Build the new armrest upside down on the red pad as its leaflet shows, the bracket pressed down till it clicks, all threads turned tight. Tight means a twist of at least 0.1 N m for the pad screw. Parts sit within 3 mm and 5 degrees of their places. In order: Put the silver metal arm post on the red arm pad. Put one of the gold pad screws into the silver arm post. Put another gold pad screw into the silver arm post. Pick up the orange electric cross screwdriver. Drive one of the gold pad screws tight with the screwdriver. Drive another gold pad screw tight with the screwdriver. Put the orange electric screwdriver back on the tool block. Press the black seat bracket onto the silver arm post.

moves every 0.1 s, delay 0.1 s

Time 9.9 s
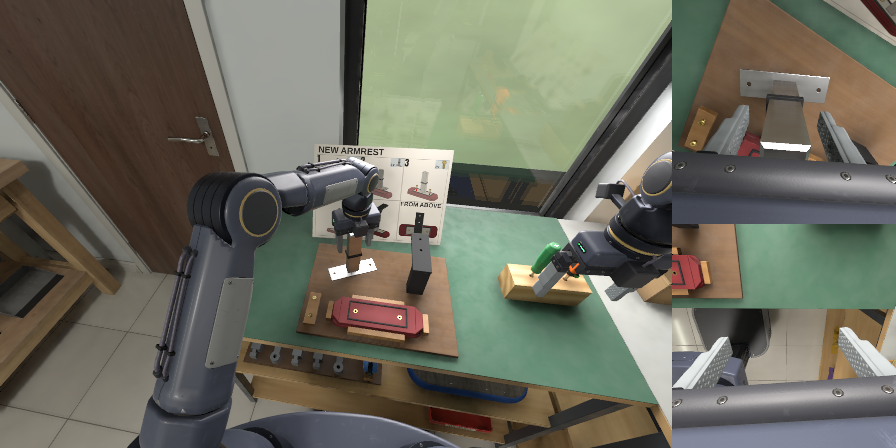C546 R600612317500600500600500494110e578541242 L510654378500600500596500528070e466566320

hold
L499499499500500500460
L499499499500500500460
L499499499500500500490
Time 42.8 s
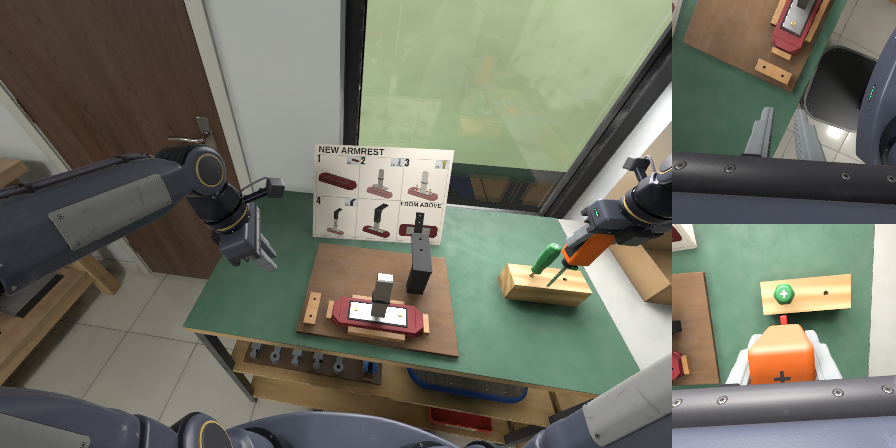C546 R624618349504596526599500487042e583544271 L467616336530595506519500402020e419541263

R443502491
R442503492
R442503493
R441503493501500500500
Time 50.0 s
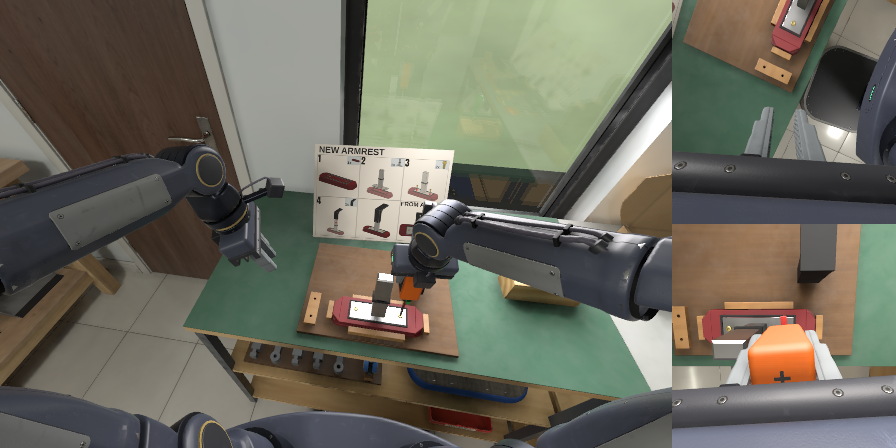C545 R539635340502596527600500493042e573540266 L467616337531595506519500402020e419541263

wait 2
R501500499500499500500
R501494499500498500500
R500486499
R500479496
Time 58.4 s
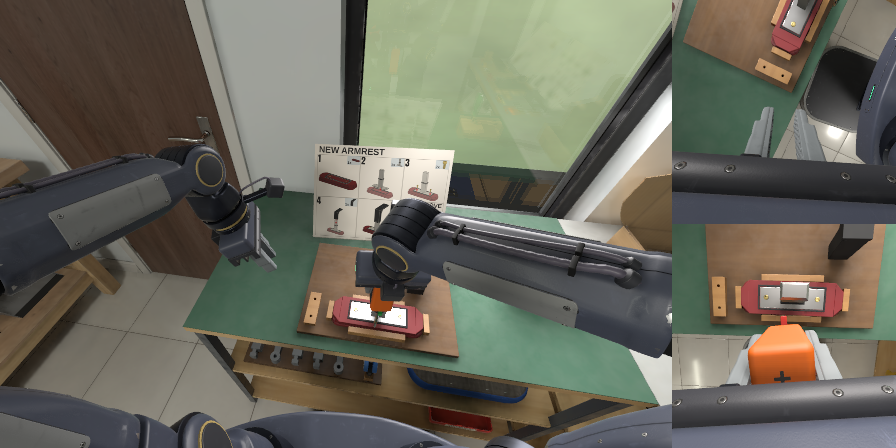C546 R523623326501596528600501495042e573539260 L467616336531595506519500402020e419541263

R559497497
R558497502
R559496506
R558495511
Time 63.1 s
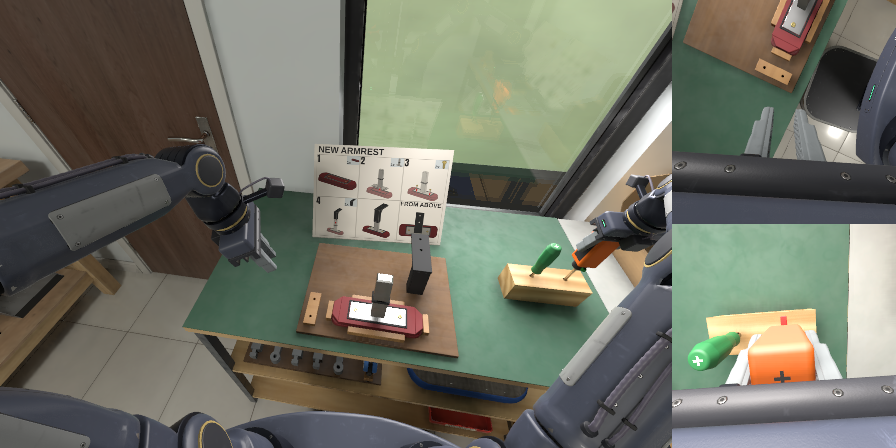C546 R652638362504596527599500487042e594562293 L467616336530595506519500402020e419541262

R499513499
R498510499
R499504499
hold
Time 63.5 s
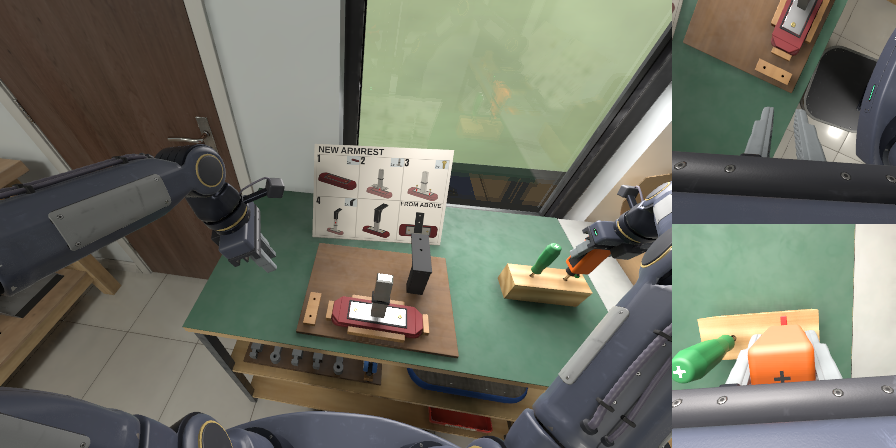C546 R652644362504596527599500487042e595564294 L467616336530595506519500402020e419541262

hold
R499499499500501500524
hold
hold
hold
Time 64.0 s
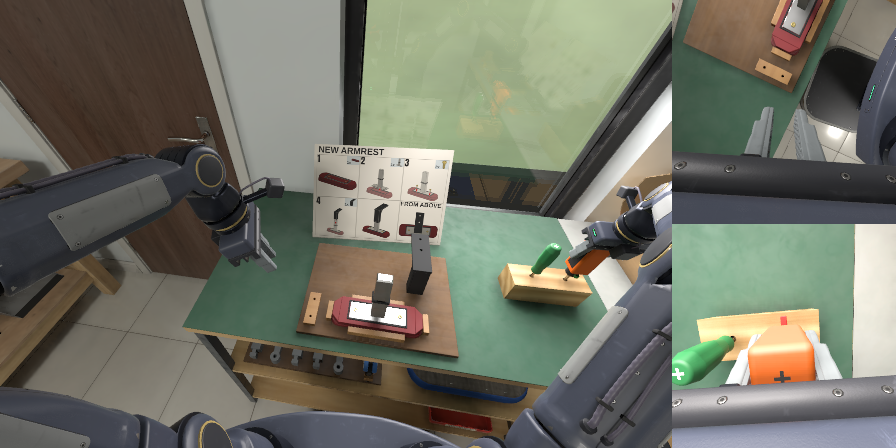C546 R652644362504596527599500486047e595564295 L467616336530595506519500402020e419541262

hold
hold
R499494497
R499485495
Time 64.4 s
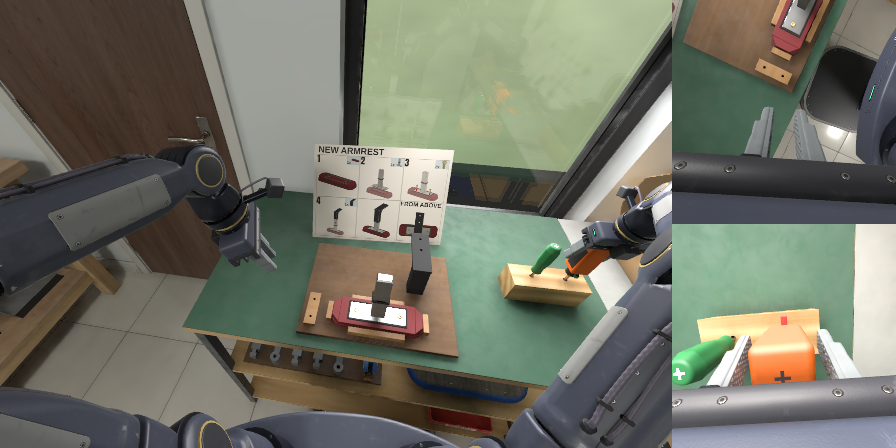C546 R652644362504596527599500486066e595564295 L467616336530595506519500402020e419541262

R498472491
R498458488e491485488
R497452486e490484487
R495452486
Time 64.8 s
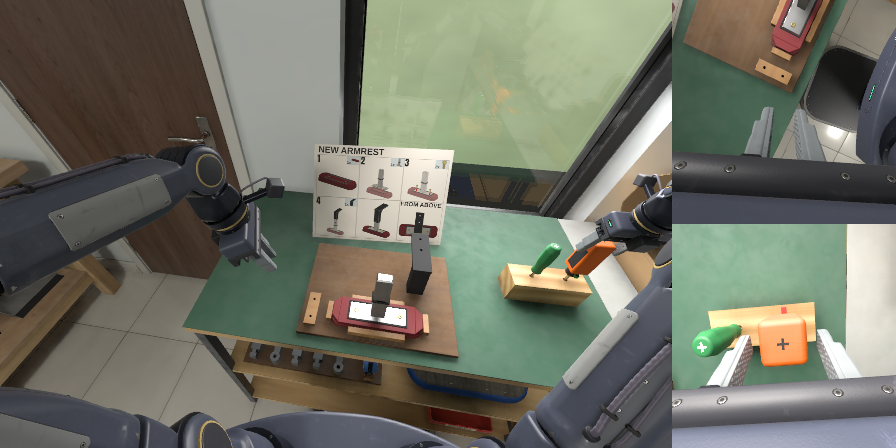C546 R651632359504596527599500486066e593560291 L467616336530595506519500402020e419541262

R489465489
R481480494
R469494499
R457504502499500500500
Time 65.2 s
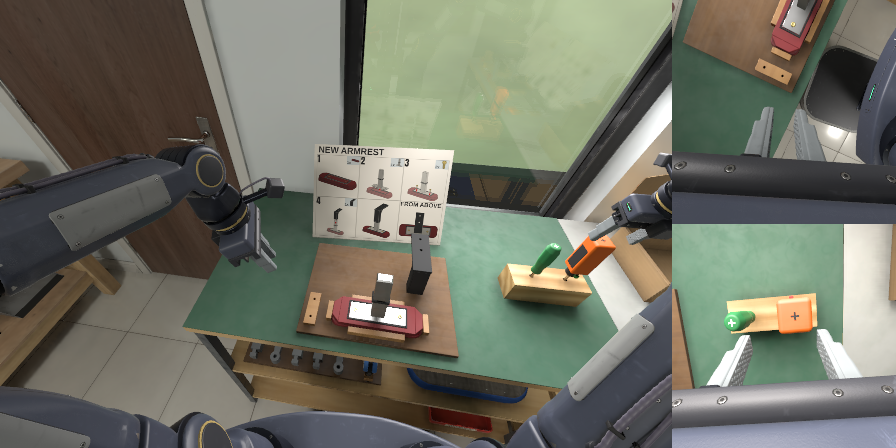C546 R646620355504596527599500486066e589553285 L467616336530595506519500402020e419541263

R448511503498500501510
R445514504496500501500
R444514503495500501500
R444514503494500501500
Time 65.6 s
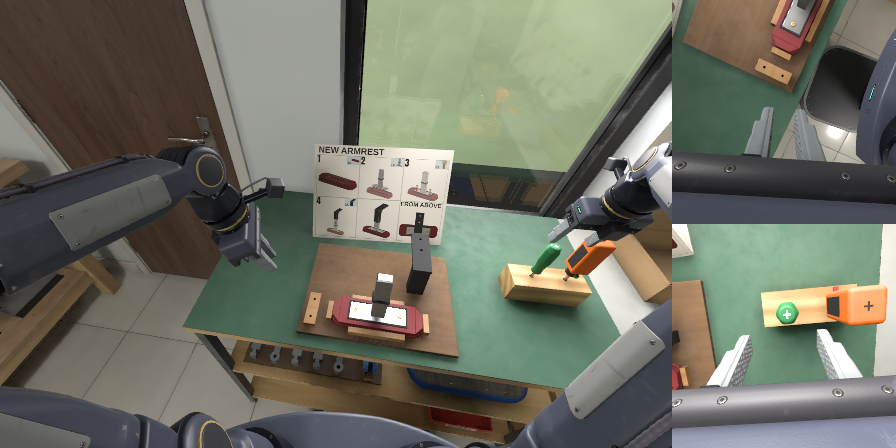C546 R625624357503597523599500486067e582548281 L467616336530595506519500402020e419541263

R444514503494500501500
R446513503495500501500
R445513503495501501500
R446513503495501501500
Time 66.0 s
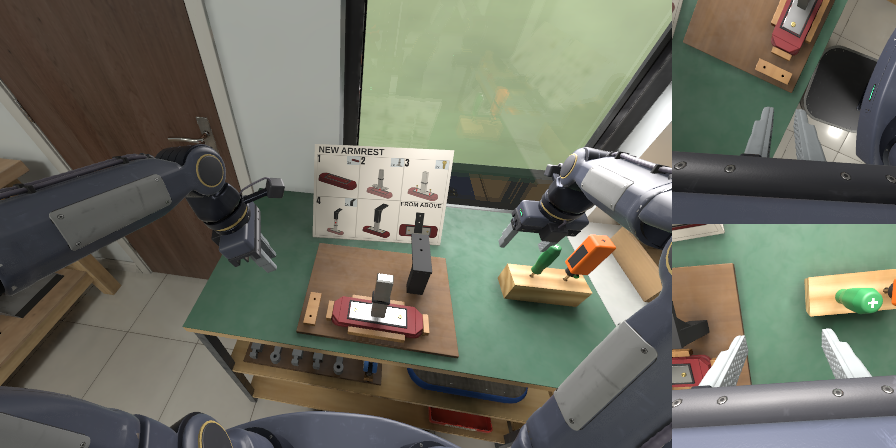C546 R602630359502599516599500486076e576545280 L467616336530595506519500402020e419541263

R444514503495500501500
R444514503495500501500
R445514504495500501500e478502517
R446514503494501501500
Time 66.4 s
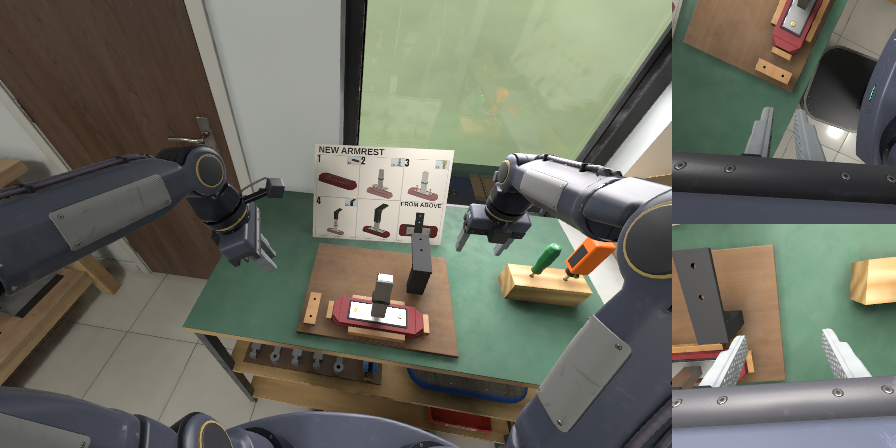C546 R579636360501600508599500485076e570545284 L467616336530595506519500402020e419541263

R447516503495501501500
R451519503496500501500
R461521502497500501500
R478520501498500501500
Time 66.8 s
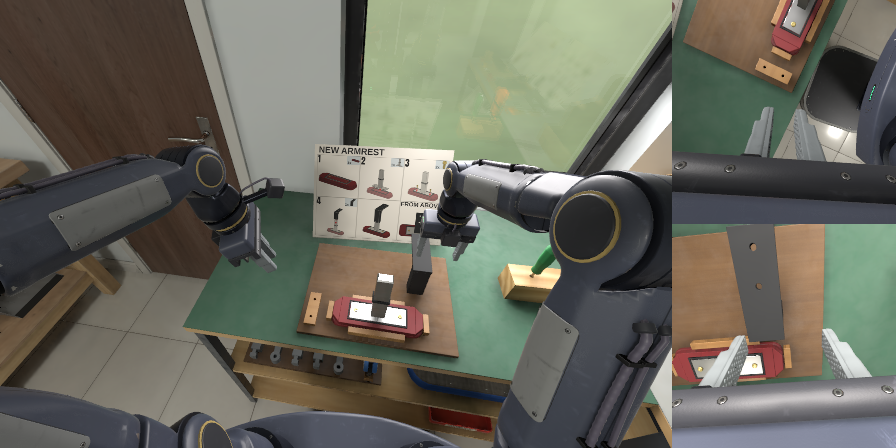C546 R558644362501600501599500484076e560547292 L467616336530595506519500402020e419541262

R491515500
R497508499
hold
hold
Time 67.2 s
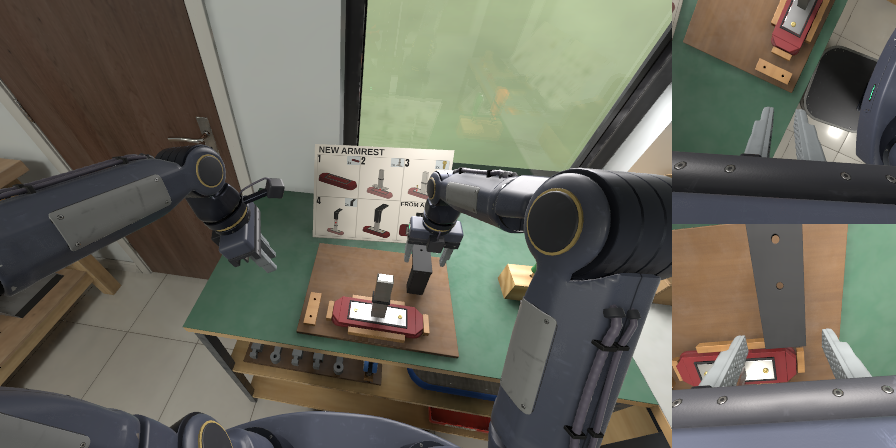C546 R554649362500600500599500484076e557549296 L467616336531595506519500402020e419541262

hold
hold
hold
R502500499
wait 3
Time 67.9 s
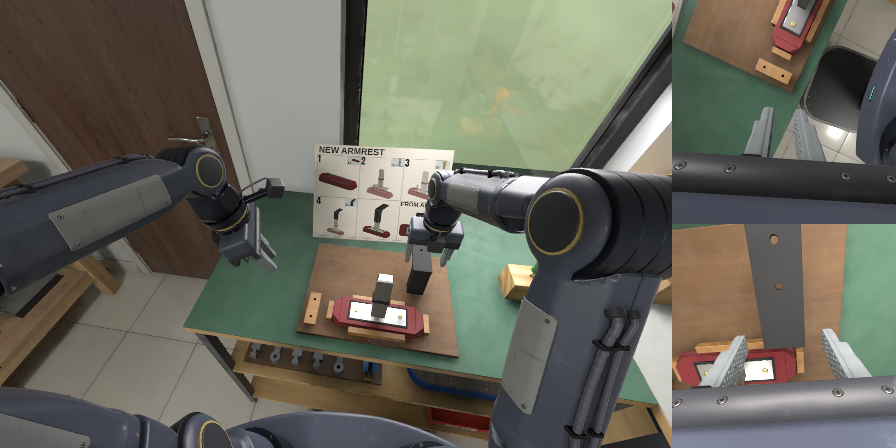C546 R555649362500600500599500484076e557549296 L467616336531595506519500402020e419541262

R500508498
R499519498499500500500
R499530498
R499535498
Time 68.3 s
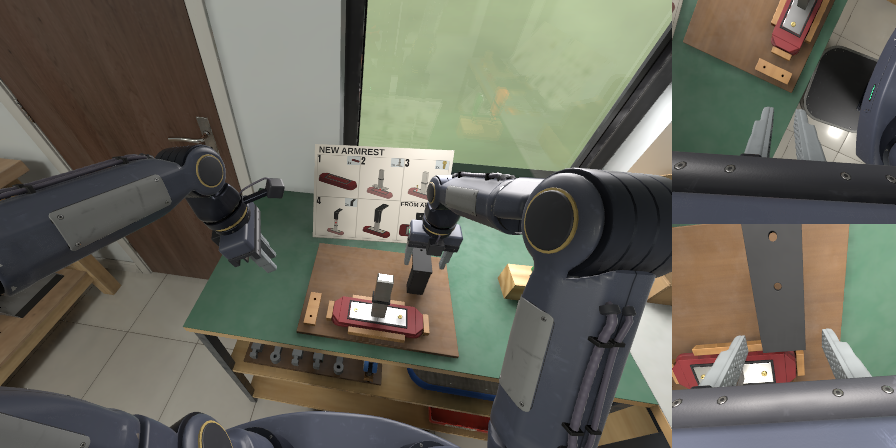C546 R554653362500600499599500484076e557550298 L467616336531595506519500402020e419541263

R500532498
R500524498
R500512499
hold
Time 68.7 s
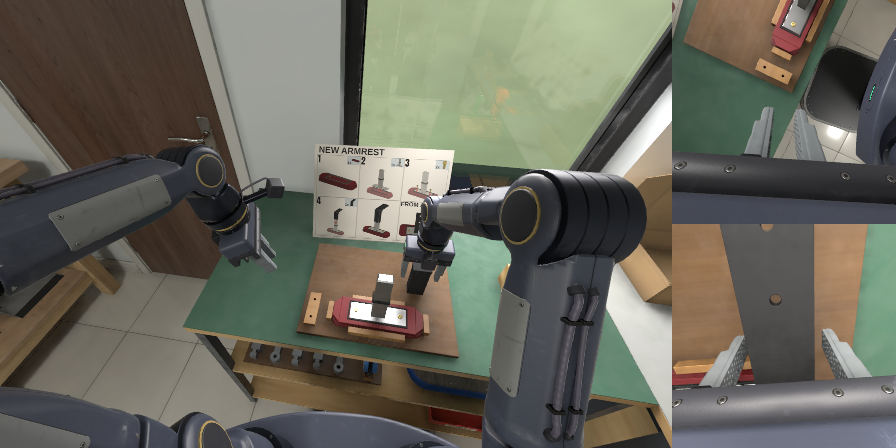C546 R554666362500600499599500484076e556555304 L467616336531595506519500402020e419541262

hold
R500499499500500500460
R500499499500500500460
R500499500500500500460
hold
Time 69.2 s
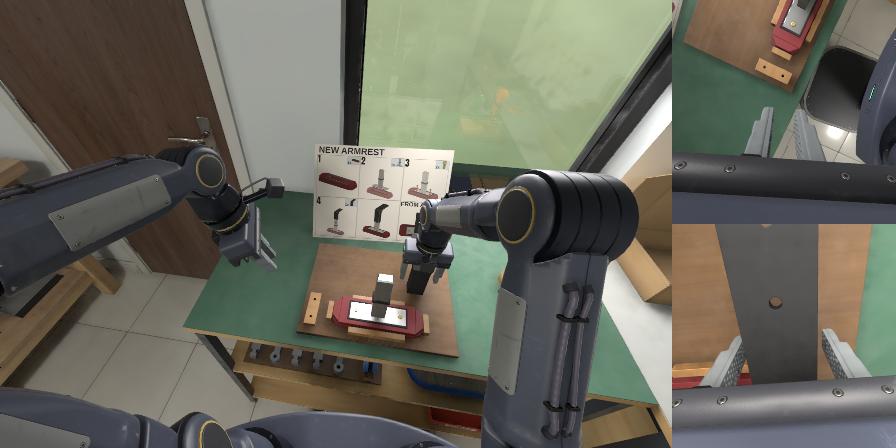C546 R554667362500600499599500484076e556555305 L467616336531595506519500402020e419541262

R500499499500500500460
R500499499500500500460
R500499499500500500490
R501499499500500500490
R501499499500500500490
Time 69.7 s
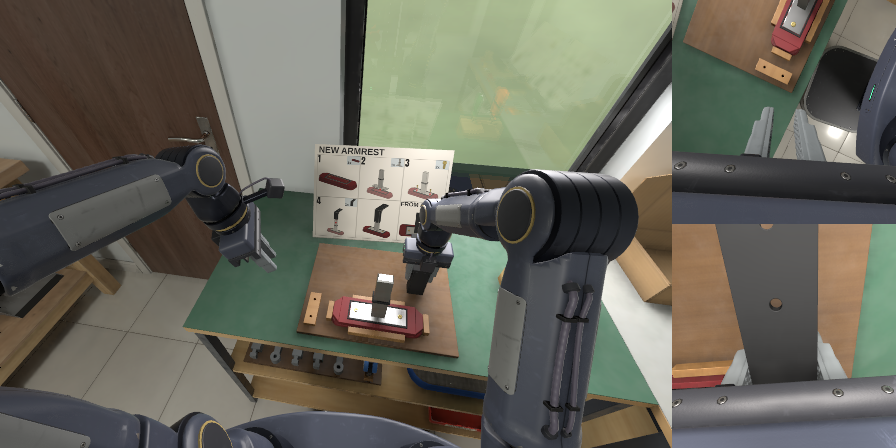C546 R554667362500600498599500484048e556555305 L467616336531595506519500402020e419541262

hold
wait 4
R500492499
R500483499
R500470500
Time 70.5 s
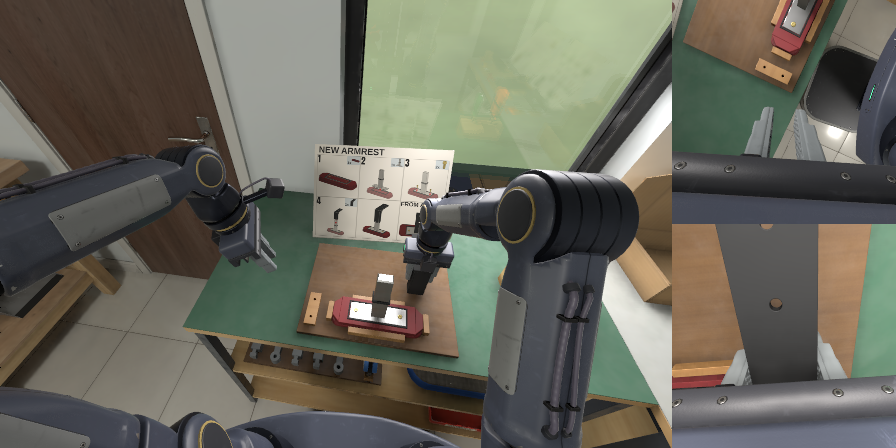C546 R554667362500600498599500484048e556555305 L467616336531595506519500402020e419541262

R500461500
R500455500
R499453499
R496451496
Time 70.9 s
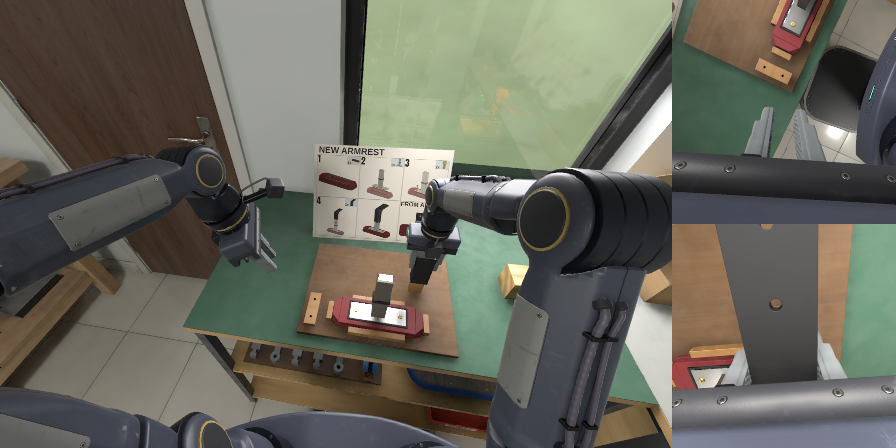C546 R554652362500600499599500484048e557550298 L467616336531595506519500402020e419541262

R491451492
R483454486
R476457481
R473461477500500500500
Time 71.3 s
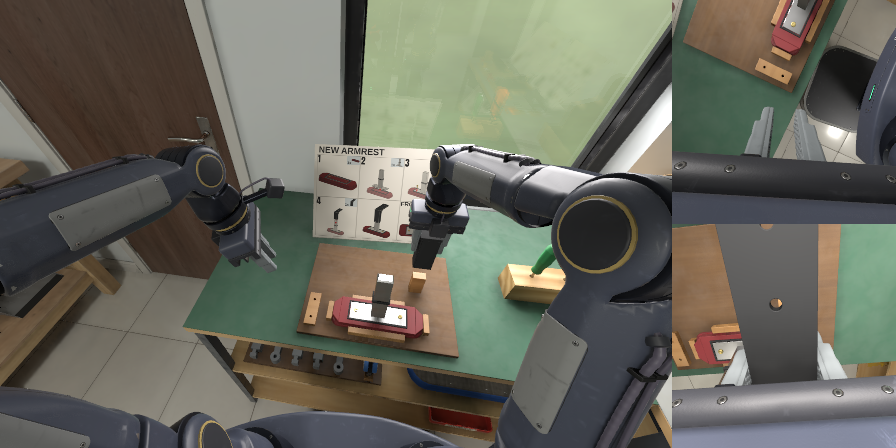C546 R550632359500600499599500484048e558544288 L467616336531595506519500402020e419541262

R471463476
R469470475
R467478474501500500500
R467488474
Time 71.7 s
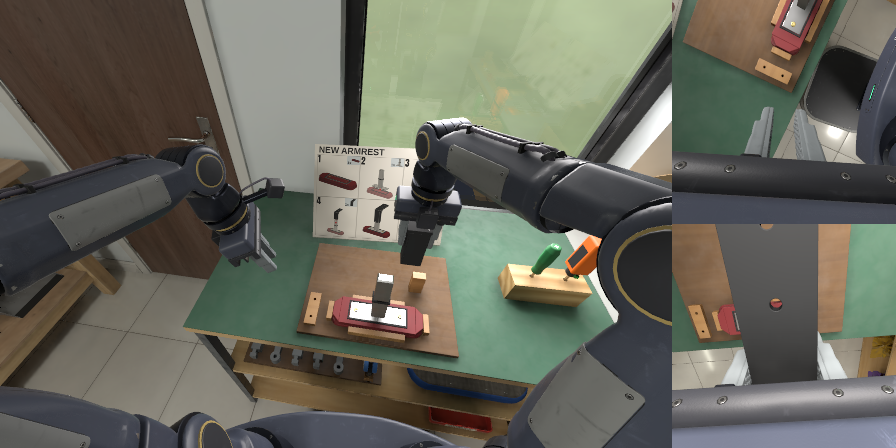C546 R538618350500600499599500484048e559540277 L467616336531595506519500402020e419541263

R470496476
R479503483
R489506490
R496505496
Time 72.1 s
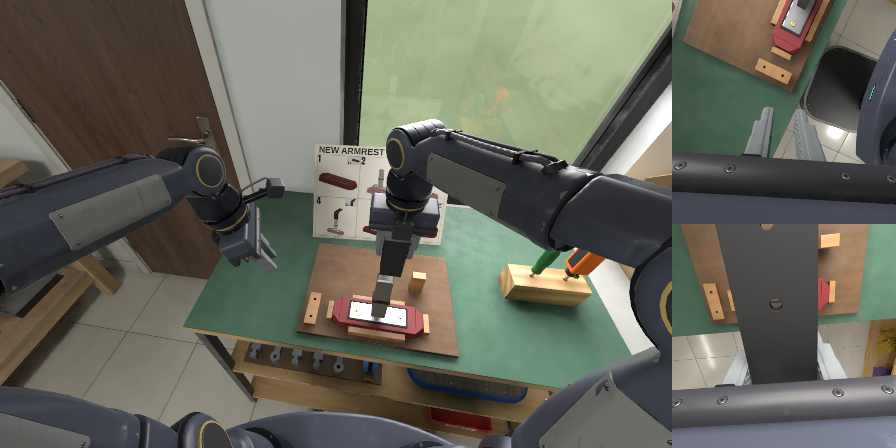C546 R527615341500600500599500484048e558538272 L467616336531595506519500402020e419541263

R499503498
hold
hold
hold
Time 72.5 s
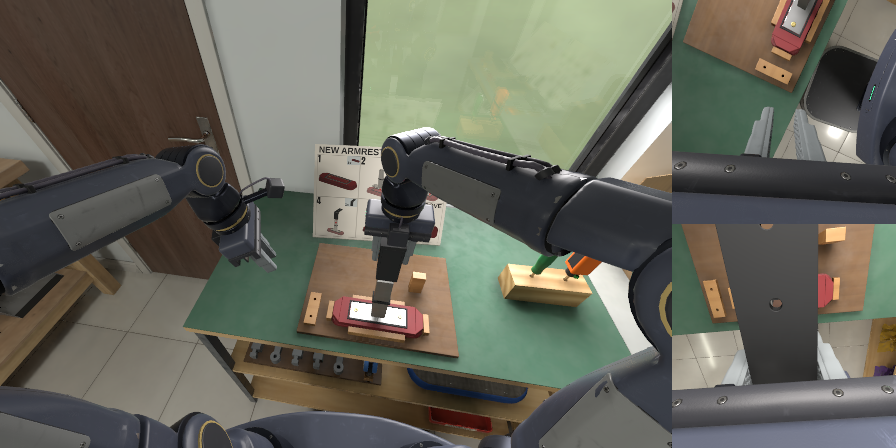C546 R525617340500600500599500484048e558538272 L467616336531595506519500402020e419541263

R500501499
R500504500500501500500
R500509499
R500513499
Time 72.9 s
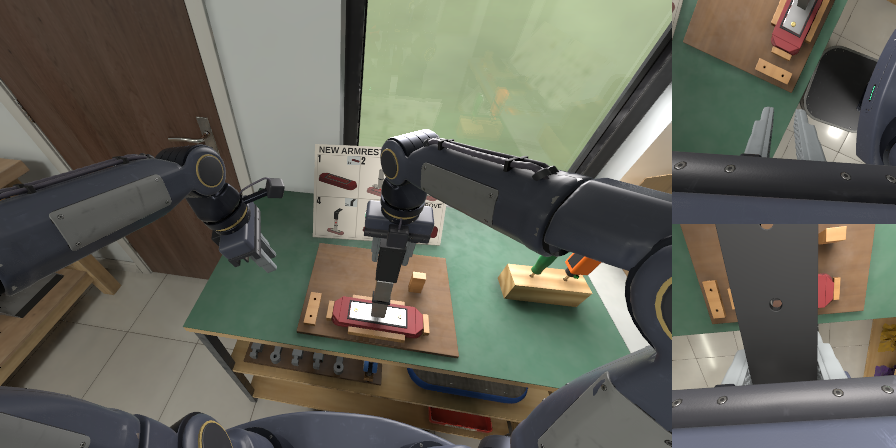C546 R525619340500600499599500483048e558538272 L467616336531595506519500402020e419541263

R500515499e494501503
R501517499
R500517499
R501517499
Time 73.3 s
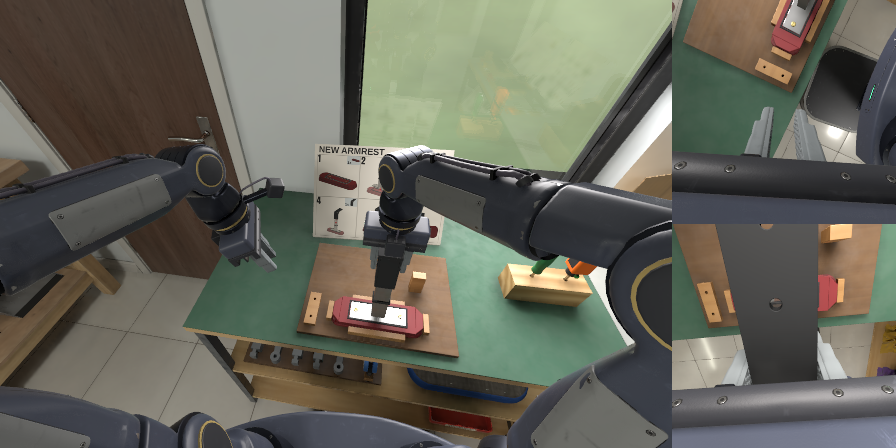C546 R525625340500600499599500483048e556539273 L467616336531595506519500402020e419541263

R500517499
R500517499
R500517499
R501516499
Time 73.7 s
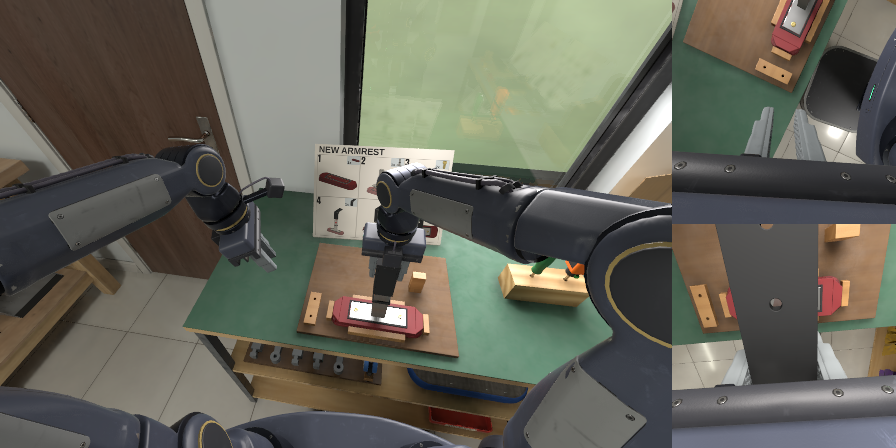C546 R525633340500600499599500483048e554539276 L467616336531595506519500402020e419541263

R501515499
R500513499
R500511499
R500508499
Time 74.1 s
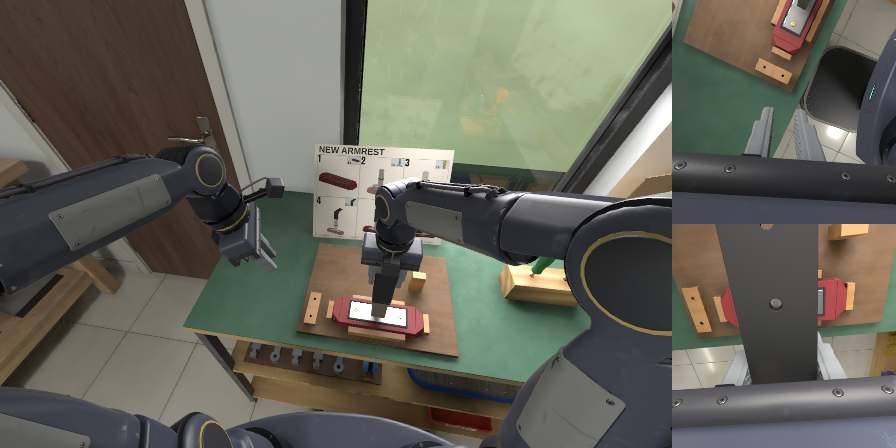C546 R525639340500600499599500483048e553540279 L467616336531595506519500402020e419541263

R500510499
R500513499
hold
hold
